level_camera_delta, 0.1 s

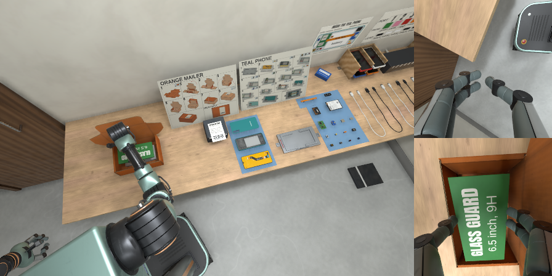R -420 984 345, -13 99 -3, -25 0 97, 84, tips 0 -53 145, 12 48 147, -12 48 147. L -724 951 -73, -9 95 29, 56 29 -78, 6, tips 0 12 145, 12 -11 146, -12 -11 147. Base. Camera 1094, -3 92 39, 100 3 0

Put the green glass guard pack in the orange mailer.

R501535505502500495485t500517500i500486500m500486500 L501500500500500500501t500500501i500500501m500500500 B500500500
